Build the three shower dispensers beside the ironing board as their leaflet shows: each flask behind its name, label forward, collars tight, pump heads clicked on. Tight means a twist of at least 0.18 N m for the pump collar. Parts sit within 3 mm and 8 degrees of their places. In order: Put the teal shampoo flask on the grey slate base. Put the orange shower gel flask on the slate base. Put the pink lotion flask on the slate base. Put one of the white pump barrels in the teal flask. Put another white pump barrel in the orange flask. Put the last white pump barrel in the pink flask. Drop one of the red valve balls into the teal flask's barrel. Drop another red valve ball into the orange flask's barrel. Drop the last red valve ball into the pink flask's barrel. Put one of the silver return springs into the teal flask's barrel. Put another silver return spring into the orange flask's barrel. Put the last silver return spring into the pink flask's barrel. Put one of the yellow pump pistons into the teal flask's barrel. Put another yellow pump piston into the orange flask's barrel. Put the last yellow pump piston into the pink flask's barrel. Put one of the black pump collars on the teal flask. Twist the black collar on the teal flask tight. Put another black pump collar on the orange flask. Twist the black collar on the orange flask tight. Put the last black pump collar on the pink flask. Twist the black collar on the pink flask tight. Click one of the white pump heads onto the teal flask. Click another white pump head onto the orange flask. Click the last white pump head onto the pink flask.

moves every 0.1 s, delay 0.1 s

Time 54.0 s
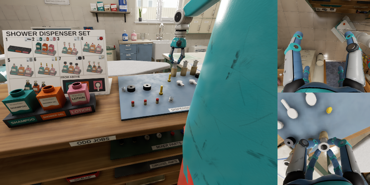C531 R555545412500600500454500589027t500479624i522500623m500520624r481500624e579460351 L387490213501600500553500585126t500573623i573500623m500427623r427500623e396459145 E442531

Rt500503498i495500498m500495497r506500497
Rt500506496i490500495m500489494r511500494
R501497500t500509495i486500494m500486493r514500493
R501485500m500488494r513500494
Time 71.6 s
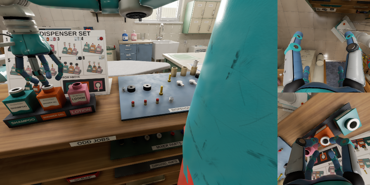C531 R433533332500600500454500589043t500472623i528500623m500528623r472500623e502481345 L387490213501600500553500585126t500573623i573500623m500427623r427500623e396459145 E442531

R551489528e548491528
R556497530e556492526
R557502530
R557502530500500500500
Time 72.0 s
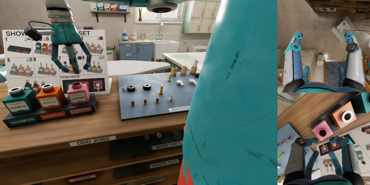C531 R456532345500600500454500589044t500471623i528500623m500528623r472500623e525478356 L387490213501600500553500585126t500573623i573500623m500427623r427500623e396459145 E442531

R558502531
R558501531
R557500531
R558500531
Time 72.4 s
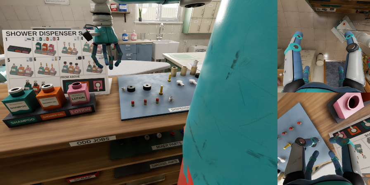C531 R481533359499600500454500589044t500471623i528500623m500528623r472500623e551473359 L387490213501600500553500585126t500573623i573500623m500427623r427500623e396459145 E442531

R557500530
R557500530
R557499530
R557499530
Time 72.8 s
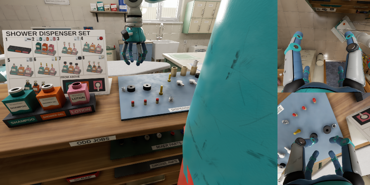C531 R506533372499600500454500589044t500471623i528500623m500528623r472500623e572462354 L387490213501600500553500585126t500573623i573500623m500427623r427500623e396459145 E442531

R558499531
R558499531
R557499531
R557499530
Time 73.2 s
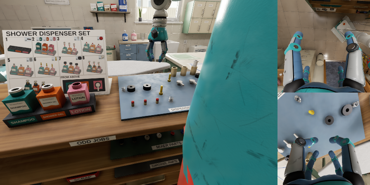C531 R528533384499600500454500589044t500471623i528500623m500528623r472500623e583451346 L387490213501600500553500585126t500573623i573500623m500427623r427500623e396459145 E442531

R557499531
R557499531
R557499531
R557498530
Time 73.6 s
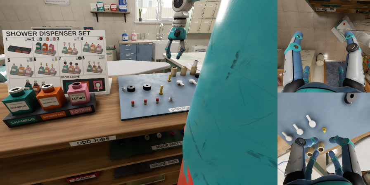C531 R552533398499600500455500589044t500471623i528500623m500528623r472500623e586446343 L387490213501600500553500585126t500573623i573500623m500427623r427500623e396459145 E442531

R557498530
R557499530
R554500529
R550502527
